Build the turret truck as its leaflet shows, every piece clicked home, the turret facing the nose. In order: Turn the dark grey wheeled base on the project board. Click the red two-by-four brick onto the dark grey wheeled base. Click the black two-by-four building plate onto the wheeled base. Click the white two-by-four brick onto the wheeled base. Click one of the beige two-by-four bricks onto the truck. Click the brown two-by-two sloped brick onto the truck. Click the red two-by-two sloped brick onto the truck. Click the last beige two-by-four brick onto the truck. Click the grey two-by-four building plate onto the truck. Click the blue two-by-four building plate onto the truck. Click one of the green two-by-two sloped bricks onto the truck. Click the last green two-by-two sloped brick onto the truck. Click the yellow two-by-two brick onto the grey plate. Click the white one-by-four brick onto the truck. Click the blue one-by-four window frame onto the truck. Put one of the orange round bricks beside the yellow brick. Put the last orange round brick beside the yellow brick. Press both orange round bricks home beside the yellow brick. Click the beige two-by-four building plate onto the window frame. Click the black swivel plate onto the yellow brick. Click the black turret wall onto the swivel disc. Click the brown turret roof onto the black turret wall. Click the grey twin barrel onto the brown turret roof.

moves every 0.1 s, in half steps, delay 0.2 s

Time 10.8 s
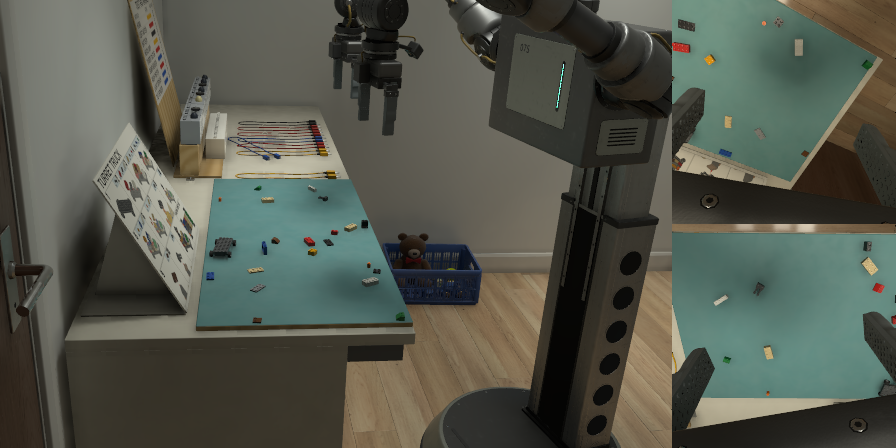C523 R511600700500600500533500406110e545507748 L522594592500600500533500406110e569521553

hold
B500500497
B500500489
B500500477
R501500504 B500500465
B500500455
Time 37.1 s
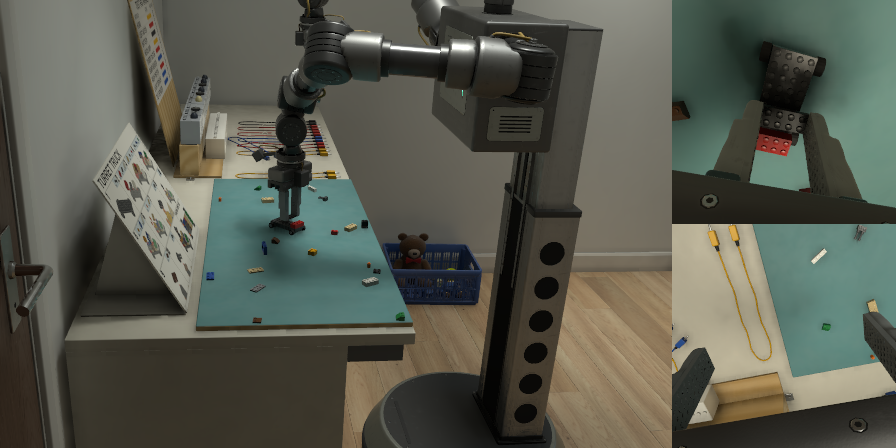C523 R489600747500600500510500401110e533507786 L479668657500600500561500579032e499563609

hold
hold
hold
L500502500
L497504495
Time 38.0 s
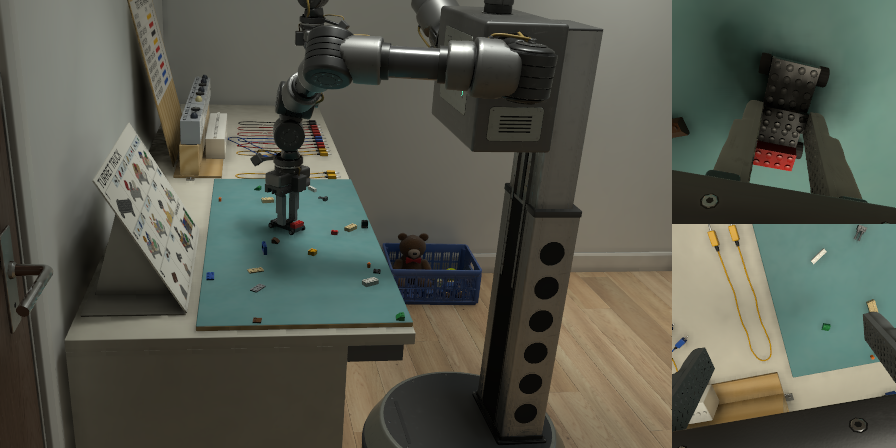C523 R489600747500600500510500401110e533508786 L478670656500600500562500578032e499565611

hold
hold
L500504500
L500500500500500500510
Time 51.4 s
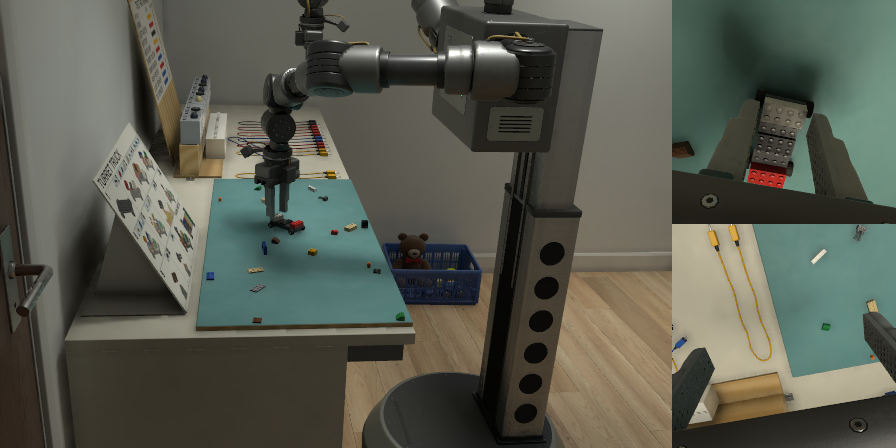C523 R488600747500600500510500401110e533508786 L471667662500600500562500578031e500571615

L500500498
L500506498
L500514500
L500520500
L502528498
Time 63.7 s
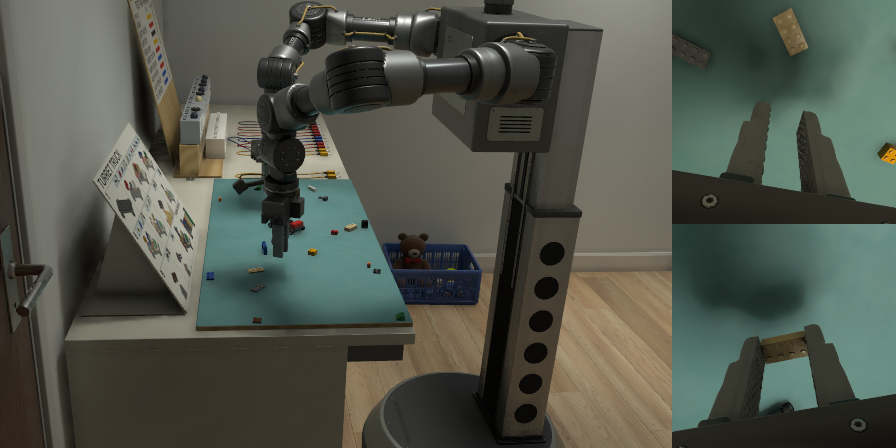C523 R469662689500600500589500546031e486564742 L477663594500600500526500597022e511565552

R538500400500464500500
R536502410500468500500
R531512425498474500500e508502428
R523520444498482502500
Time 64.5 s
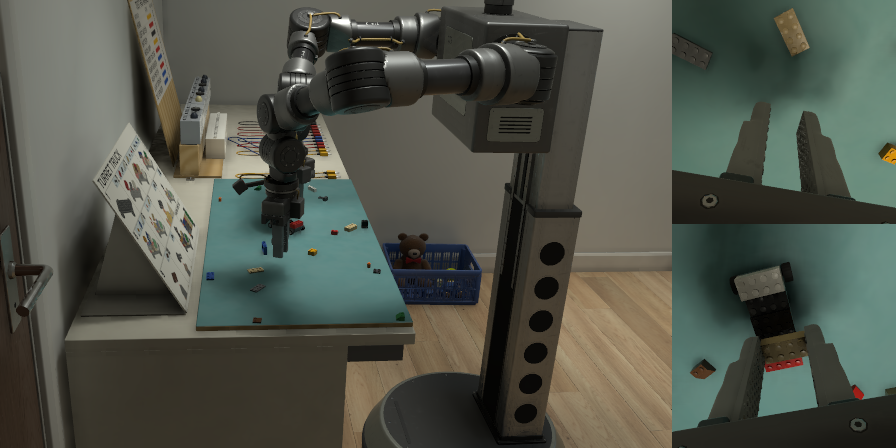C523 R481665657500600500564500577031e486565710 L477663593500600500526500597022e511565552

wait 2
R502502500
R503504503
R502508502
R502508502
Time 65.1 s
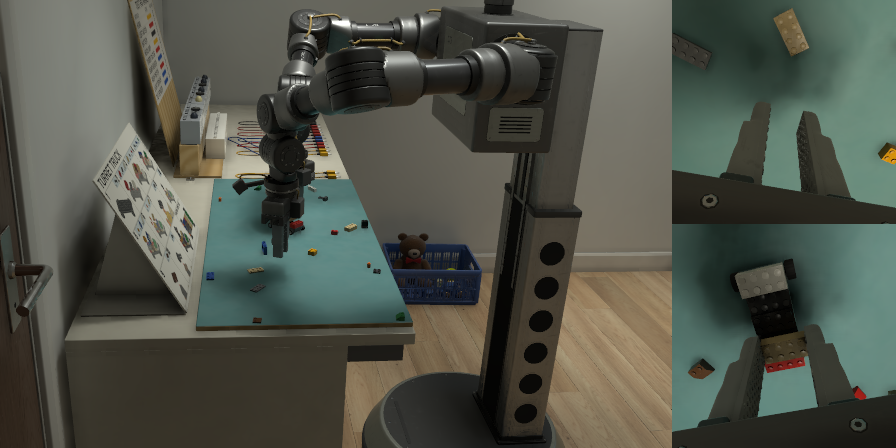C523 R481666656500600500563500578031e486566709 L477663594500600500526500597022e511565552

R502506500
R500504498
R496506491
R493508486
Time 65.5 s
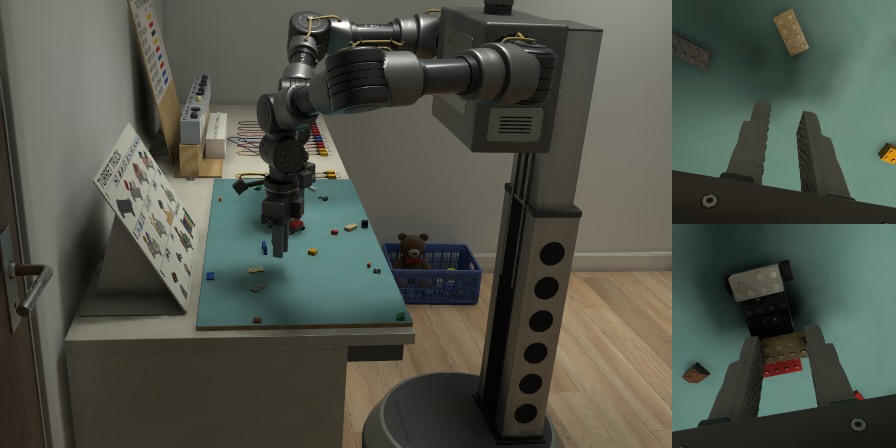C523 R481668657500600500563500578031e486567709 L477663594500600500526500597022e511565552

R496508491
R500506498
R502506500
hold
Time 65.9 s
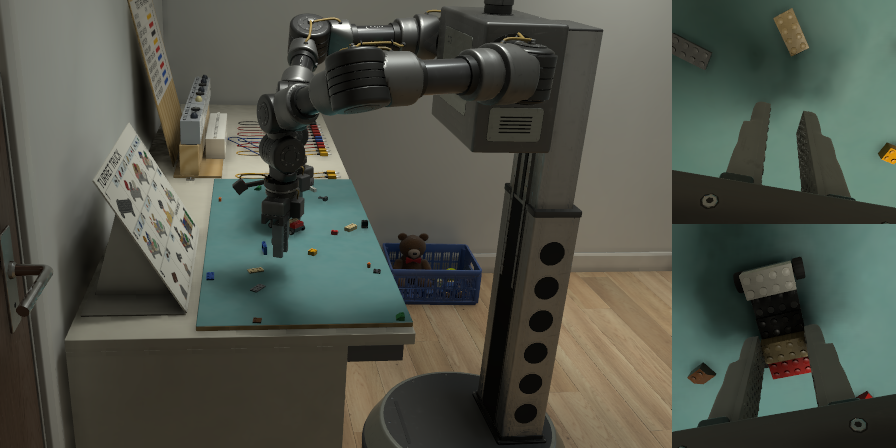C523 R480669655500600500563500578031e487569707 L477663594500600500526500597022e511565552

hold
R500500500
R500496500 L500500500
hold
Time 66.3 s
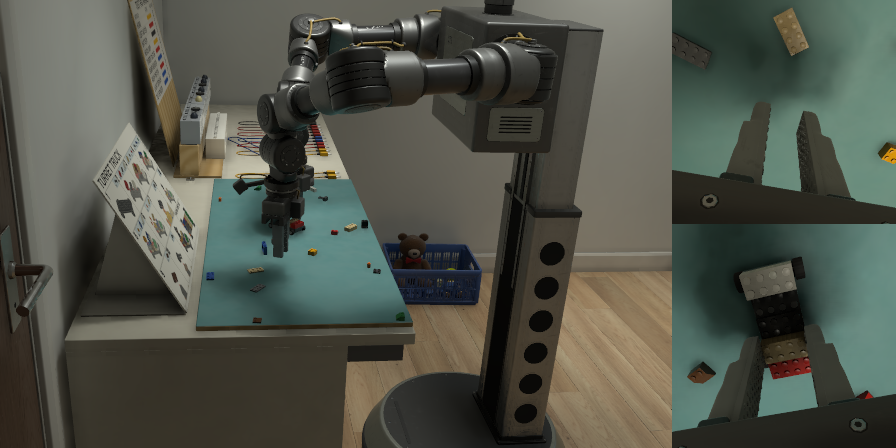C523 R480669655500600500563500578031e487569707 L477663594500600500526500597022e511565552

R502496500
hold
hold
R505500505
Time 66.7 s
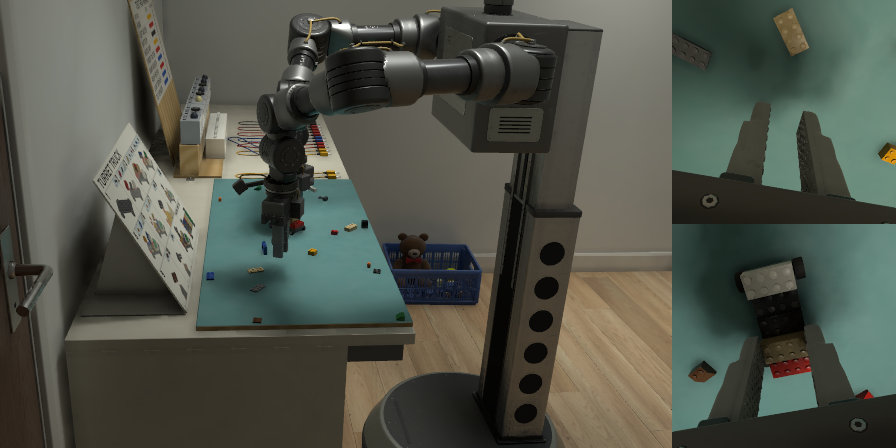C523 R481669654500600500563500578031e487568707 L477663594500600500526500597022e511565551

R508500508
R504504501
R496506491
R496508491
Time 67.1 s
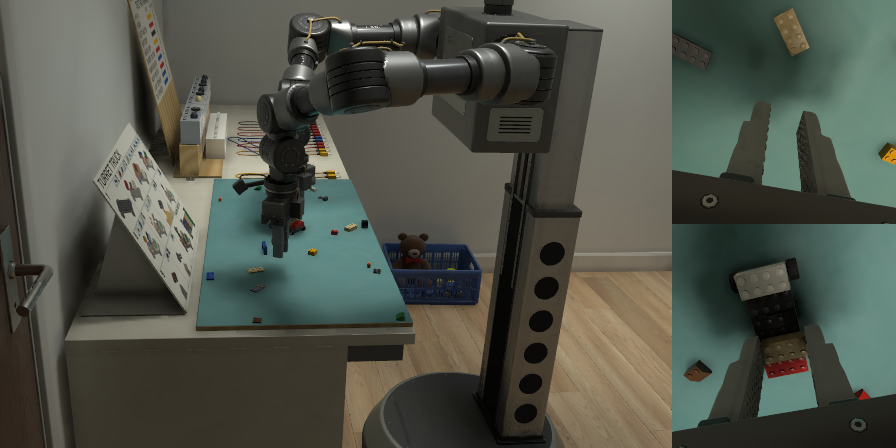C523 R481669655500600500563500578031e487568708 L477663593500600500526500597022e511565551

R498508498
hold
hold
R500504500
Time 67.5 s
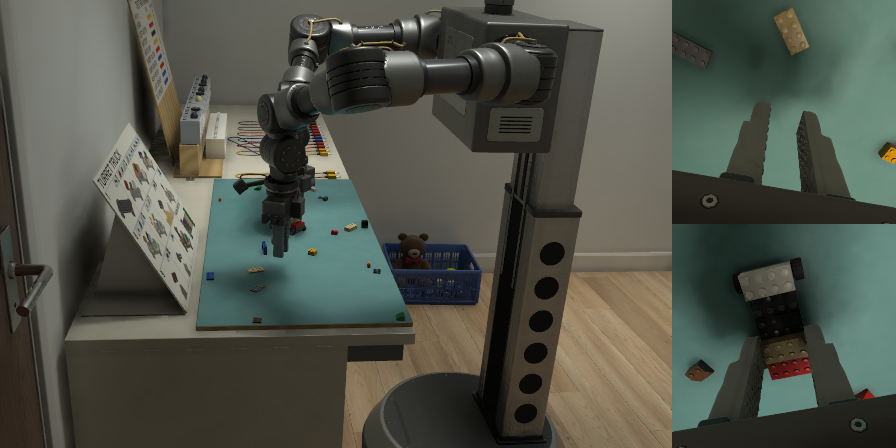C523 R481669654500600500563500578031e487569706 L478663593500600500526500597022e511565551

R502500500500498500510
R502498500500498500506
R500498500500500500500
hold
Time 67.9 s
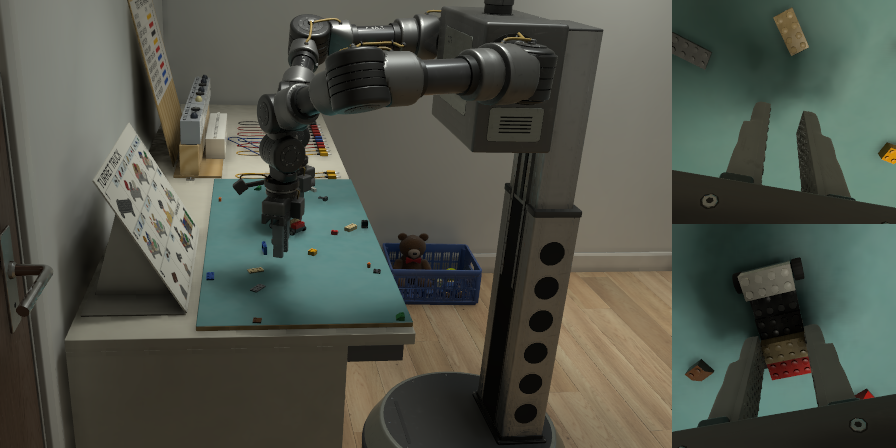C523 R481669654500600500563500578031e487569706 L477663594500600500526500597022e511565551

hold
R500492500
R500484500
R502486498
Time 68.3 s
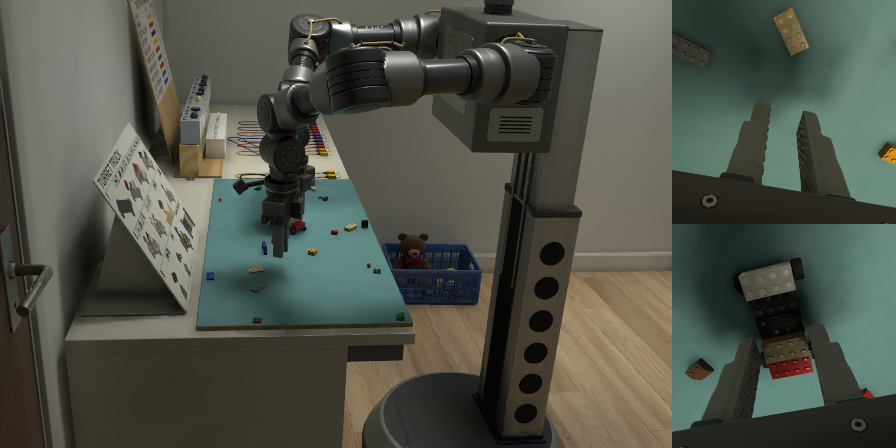C523 R481669654500600500563500578037e487569706 L477663594500600500526500597022e511565551

R505494497
hold
hold
R500500500500500500479
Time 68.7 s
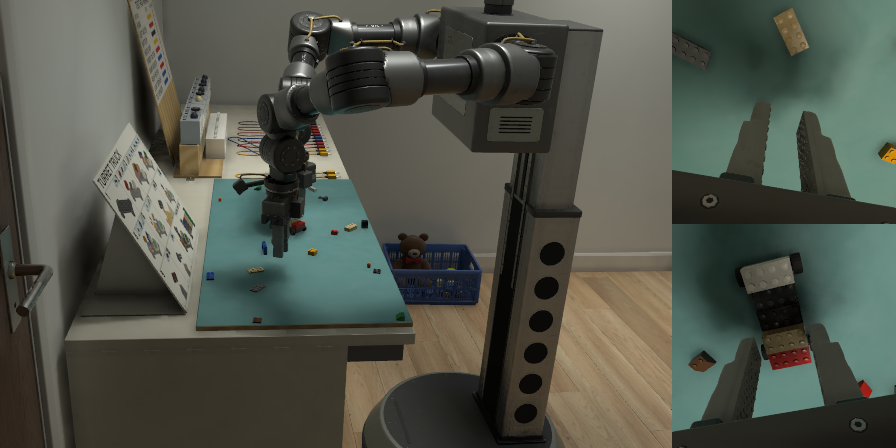C523 R482667654500600500563500578037e487567707 L477663594500600500526500597022e511565551

hold
hold
hold
hold
R500506500
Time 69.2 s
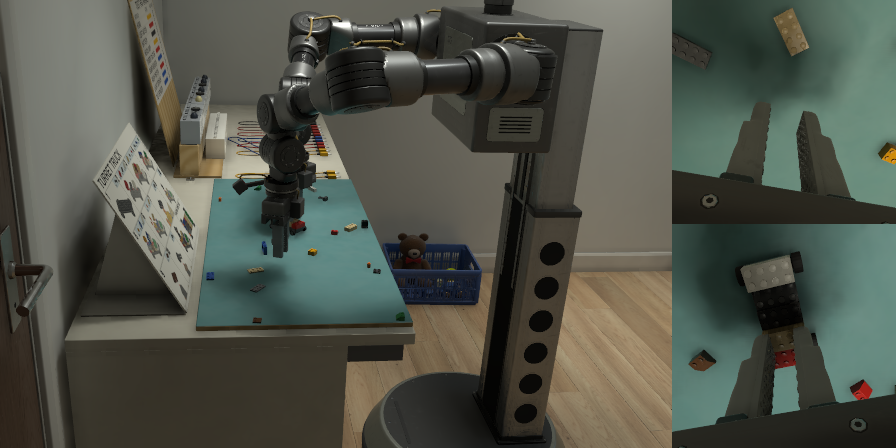C523 R482667654500600500563500578016e487567706 L477663594500600500526500597022e511565551

R500514500
R500522500
R500528502
R500530502
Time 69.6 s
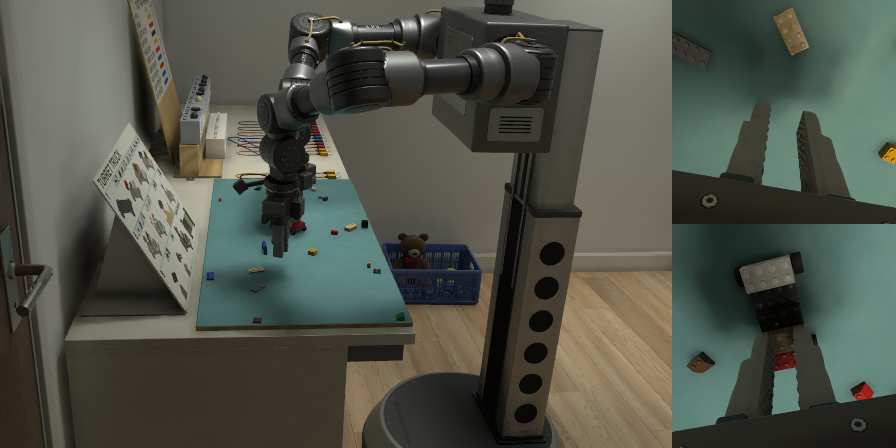C523 R482668654500600500563500578016e487568706 L478663594500600500526500597022e511565551

hold
hold
hold
R500526502
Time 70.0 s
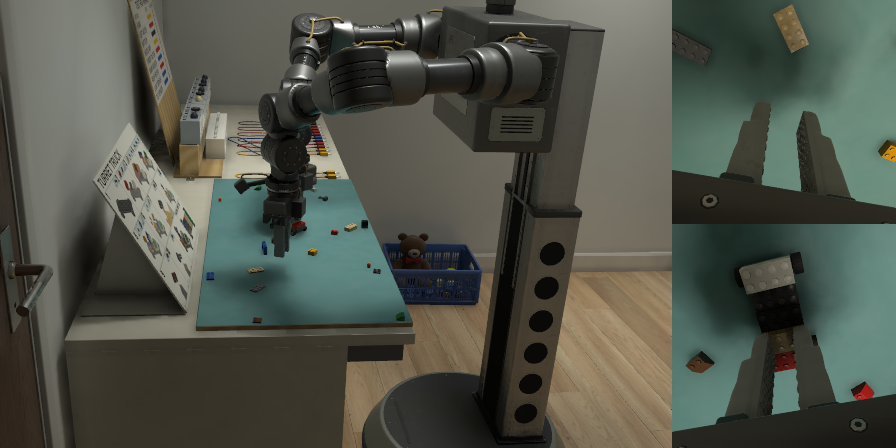C523 R482668653500600500563500578016e487568706 L478663594500600500526500597022e511565552

R500514502
R500500502 L496502501
R498488508 L495500511
R495476515500498500506 L496498528
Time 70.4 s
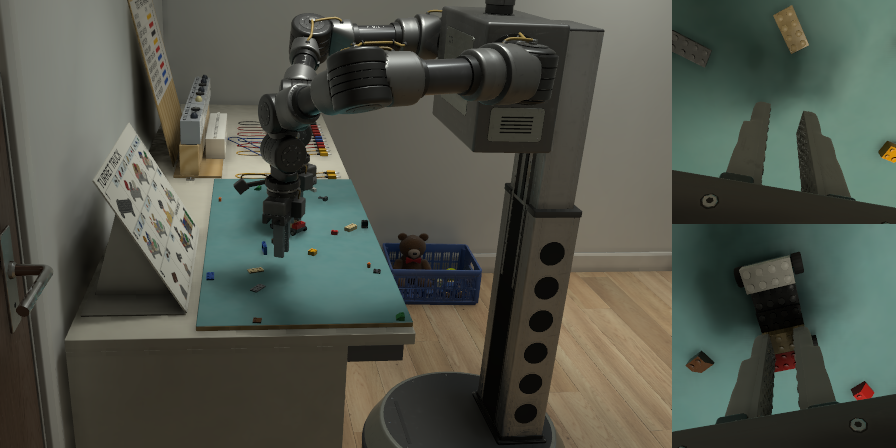C523 R482668653500600500563500578016e487568706 L478663594500600500526500597022e511565552

R488470536500496500500 L496498556
R481474557500494500500 L495500581
R471486578500492500500 L491500598
R463496592500490500500e493482578 L487500608
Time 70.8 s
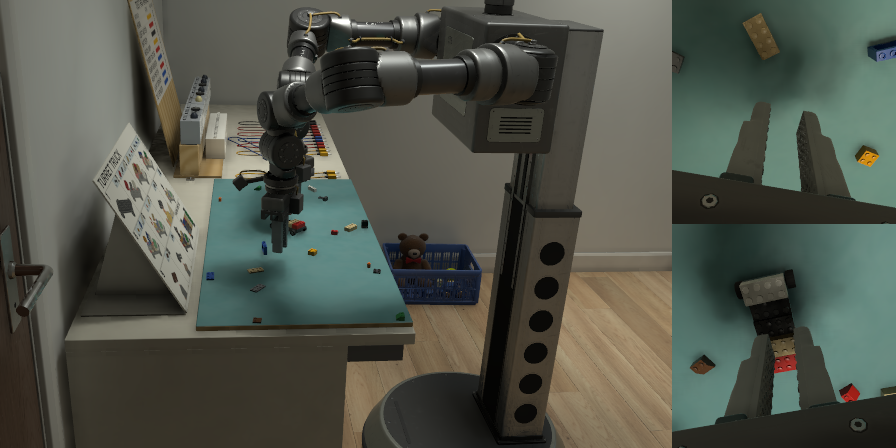C523 R480663659500600500561500579022e486565710 L477663602500600500526500597022e508565556

R464500599500486500500e496482583 L488500604
R464498601500484500500e500482584 L489502596
R464498599500482500500 L494512576
R465500597500480500500 L496522556
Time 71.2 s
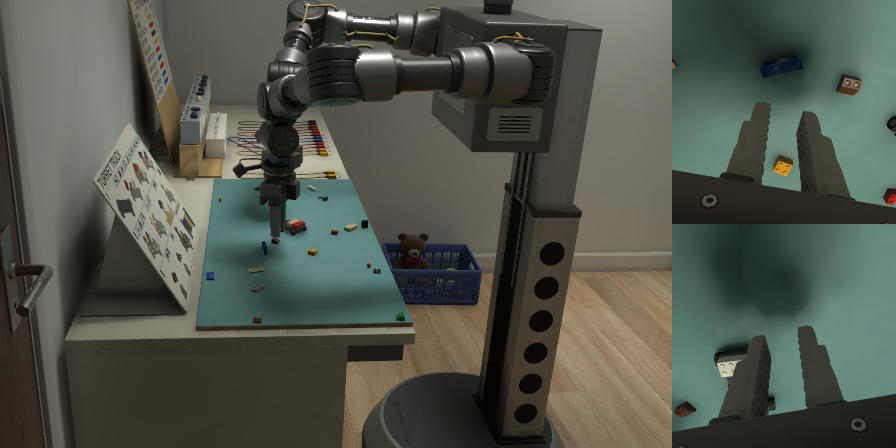C523 R473662678500600500554500584022e485561727 L474663623500600500526500597022e502567574

R465500597500480500500 L497524534
R462500598500484500500 L496518518
R462500598500486500500
R467500595500486500500 L502502502
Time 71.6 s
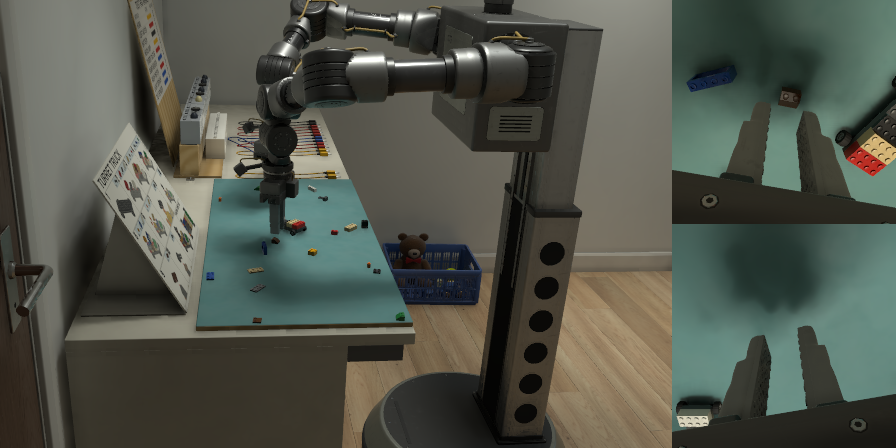C523 R465662699500600500541500591022e486559744 L473667634500600500526500597022e499571586

R468502589502488500500
R470506580502490500500e514510546
R476518562500494500500
R482528547500496500500
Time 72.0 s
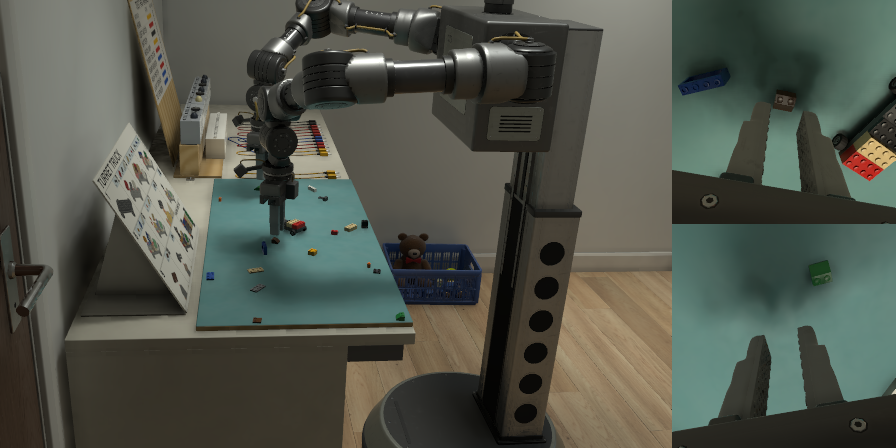C523 R458662719500600500533500595022e490558757 L473668635500600500526500597022e499572587

R490526528
R495518515
R499508506
hold
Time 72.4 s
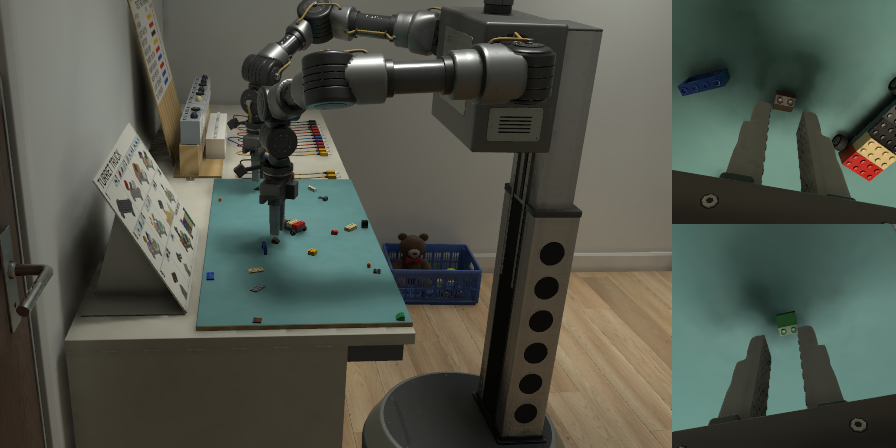C523 R455667728501600500530500595022e491562762 L473668635500600500526500597022e499572587

hold
L500510500
L500518500500498500500
R500500500500498500500 L500522500
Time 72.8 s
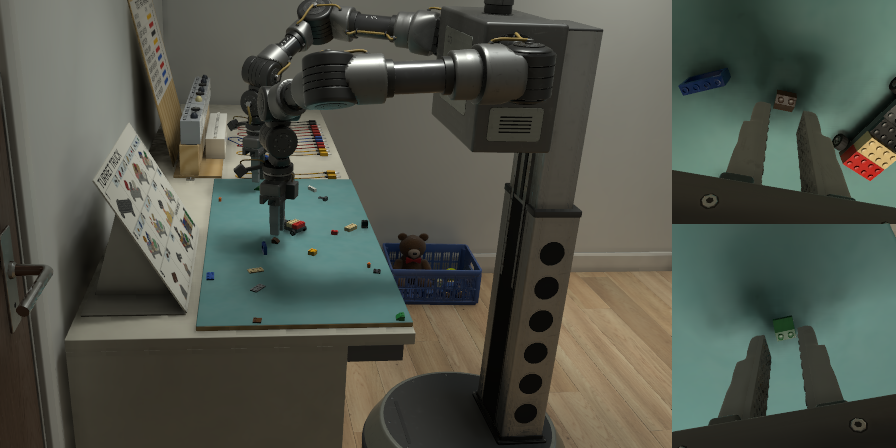C523 R455668728500600500530500595022e491563762 L473668635500600500526500597022e499572587

L500520500
L502516500
L502510500
hold
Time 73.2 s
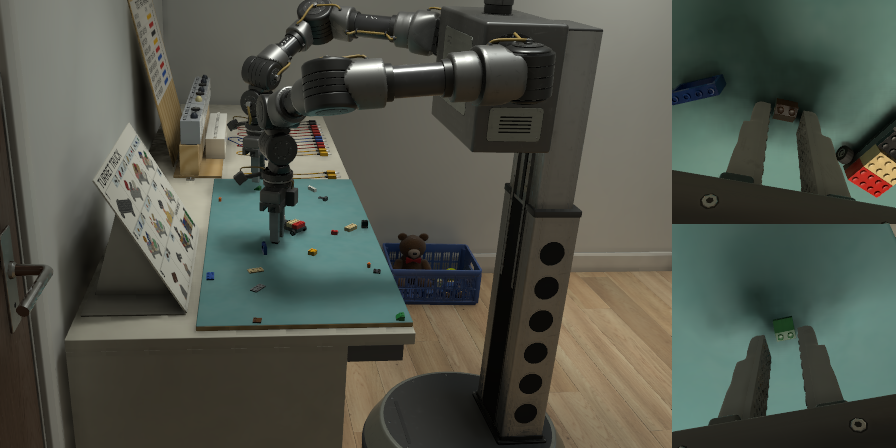C523 R455668728500600500529500596022e491563762 L473673635500600500525500597022e499575588

L498502498
L498502498500500500479
L500500500
hold
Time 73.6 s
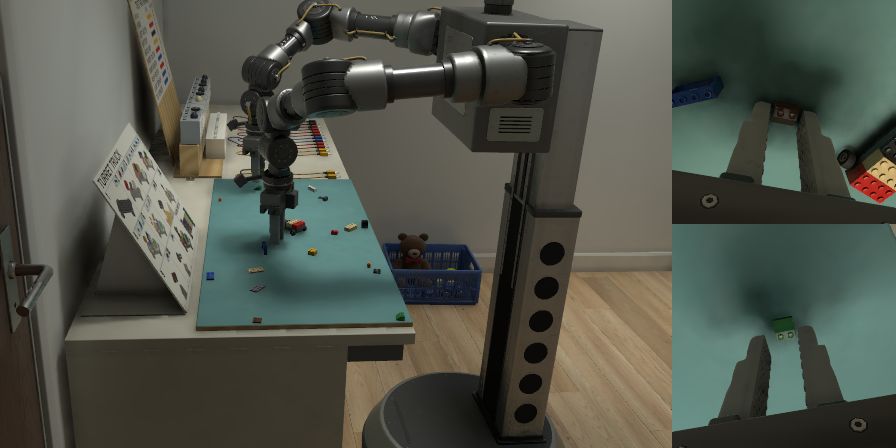C523 R455668728500600500529500596022e491563762 L473674635500600500525500597022e499576588

hold
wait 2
L502488500500490500500
L501472504500474500500
L502458511500446500500e498482500
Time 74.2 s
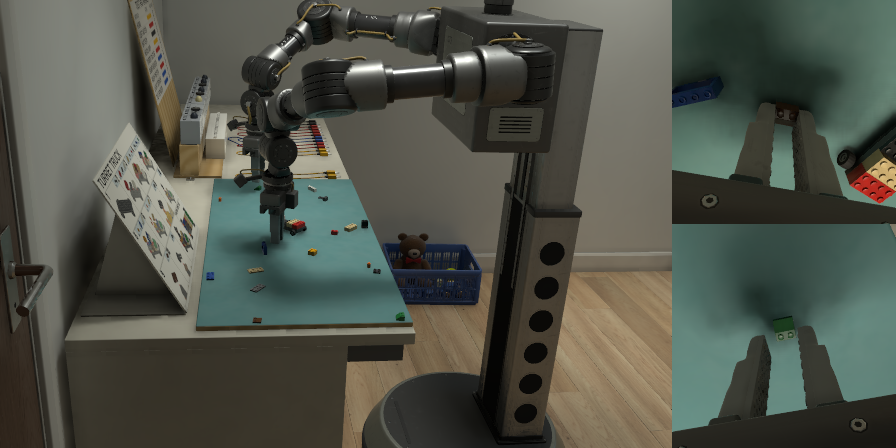C523 R455668728500600500529500596022e491563762 L473673635500600500525500597015e499576588

L506456518498420500500e498472510
L509468526498404500500e498474520
L509484533500400500500e494484529
L511496541500396498500e496494536
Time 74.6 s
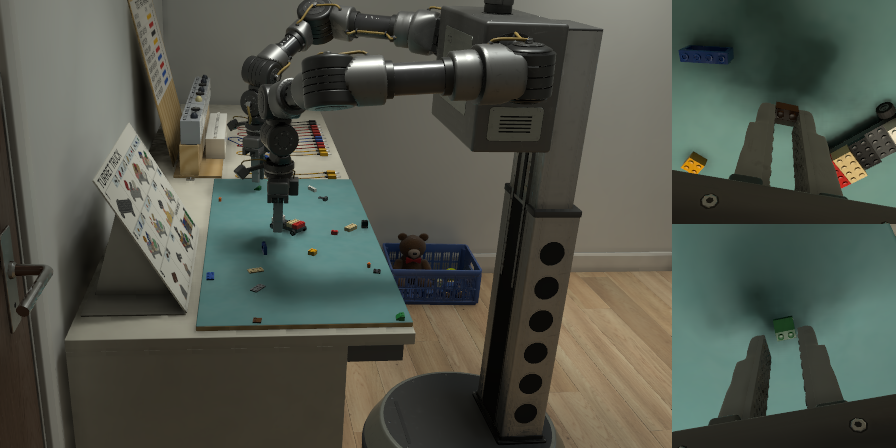C523 R455668728500600500529500596022e491563762 L474666637500600500488500599015e499572588

L513498546500396500500e498502538
L514500548500396500500e499498541
L513500546500396500500e500502539
L511500541500396500500e500500537
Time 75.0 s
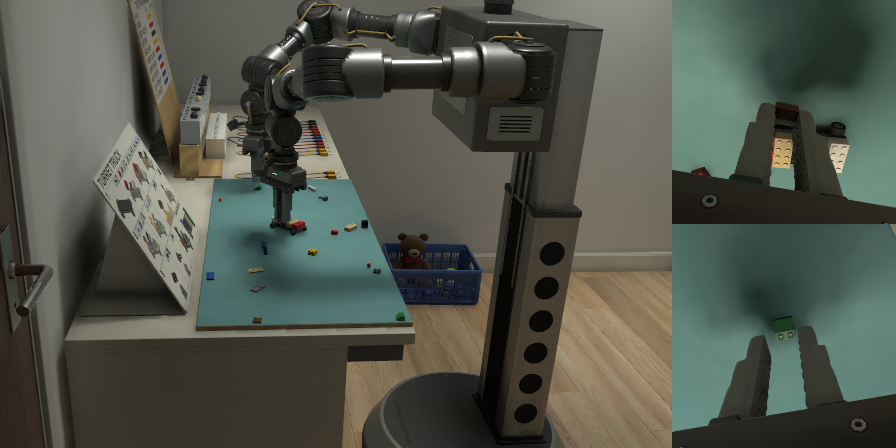C523 R455668728500600500529500596022e491563762 L476664645500600500423500564015e499570595

L511500535500396500500e502506527
L508498528500396500500e500498527
L507500524500398500500e501498525
L506504520500406500500e502500519
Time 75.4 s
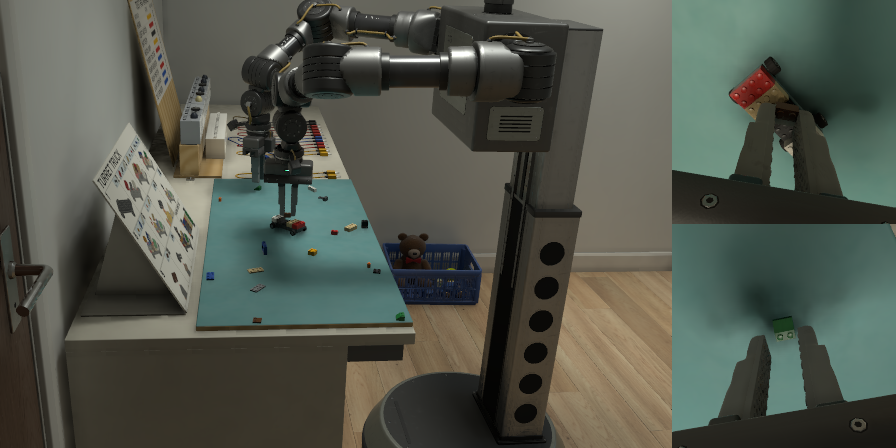C523 R455668728500600500529500596022e491563762 L478664654500600500400500493015e499570602

L505506515500420500500e501512513
L502510509500446500500e503518503
L501512504502470500500e500518502
L502510500500488500500e502508498
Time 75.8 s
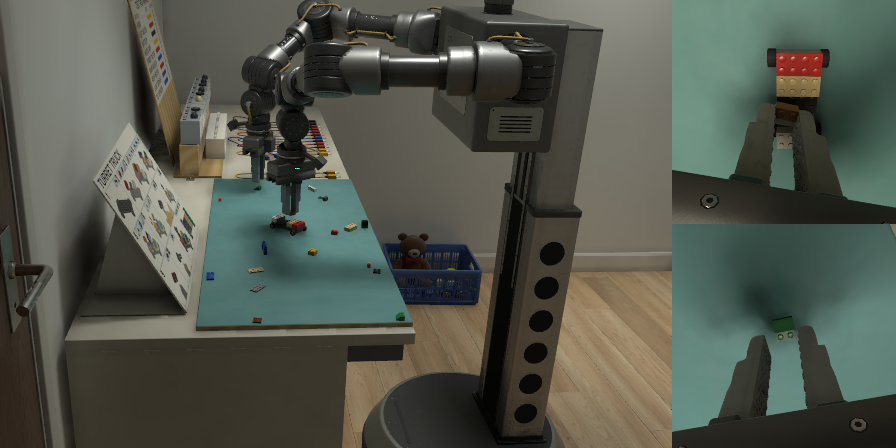C523 R455668728500600500529500596022e491563762 L480665658500600500427500432015e499571607

L502504500500496500500
L500500500
hold
hold
